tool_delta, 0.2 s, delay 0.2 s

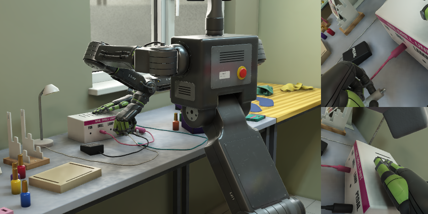R -197 516 2194, -24 94 -25, -92 -30 -24, 30, tips 55 104 75, 27 145 95, 5 153 103, -16 145 97, -39 122 86. L -150 540 2049, 1 100 2, 81 -2 58, 2, tips 14 -34 106, 18 -58 109, 6 -45 62, -10 -43 56, -22 -42 51. Base. Camera 573, 0 20 98, 100 0 0

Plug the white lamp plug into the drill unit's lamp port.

R508483525513505498485t500500500i500501499m504486513r507473521l496493506 L483501531502498502498t502492496i502510494m500500500r500500500l501500500 B500500500
